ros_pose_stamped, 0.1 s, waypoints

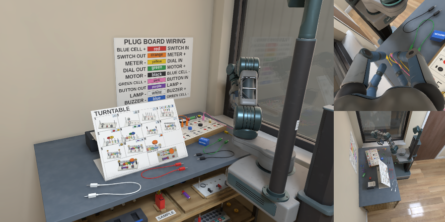R 420 -172 175, -60 25 -76, 79 4 -61, 30, tips 0 -25 158, 25 0 158, 0 25 158, -24 0 157. Base. Camera -468 866 610, 81 -49 -33, -51 -86 2
pose: {position: {x: 0.4203, y: -0.1716, z: 0.1748}, orientation: {x: -0.680, y: -0.647, z: 0.139, w: 0.317}}
gripper: {position: 0.0303}
thumb: {thumb_x: 0.0000, thumb_y: -0.0247, thumb_z: 0.1575}
index: {index_x: 0.0251, index_y: 0.0000, index_z: 0.1576}
middle: {middle_x: 0.0000, middle_y: 0.0246, middle_z: 0.1577}
ring: {ring_x: -0.0244, ring_y: 0.0000, ring_z: 0.1574}
base: {forward: 0.0000, left: 0.0000, turn_left: 0.000}

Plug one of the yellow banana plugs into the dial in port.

pose: {position: {x: 0.3560, y: -0.1885, z: 0.0730}, orientation: {x: -0.490, y: -0.746, z: 0.103, w: 0.439}}
gripper: {position: 0.0301}
thumb: {thumb_x: 0.0000, thumb_y: -0.0248, thumb_z: 0.1571}
index: {index_x: 0.0250, index_y: 0.0000, index_z: 0.1577}
middle: {middle_x: 0.0000, middle_y: 0.0253, middle_z: 0.1572}
ring: {ring_x: -0.0243, ring_y: 0.0000, ring_z: 0.1574}
